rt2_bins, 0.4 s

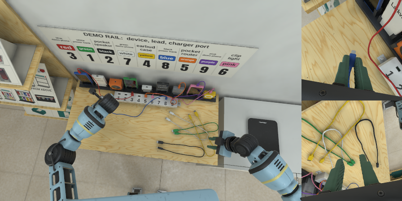R 461 -270 129, 7 42 -90, -98 18 0, 30. L 607 326 118, 22 45 -87, 71 -68 -18, 11. Base. Camera 339 20 1123, 30 3 -95, 11 -99 0

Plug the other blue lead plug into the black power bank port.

0 128 128 128 128 128 128 185 134 96 141 155 153 31 255 128 128 128
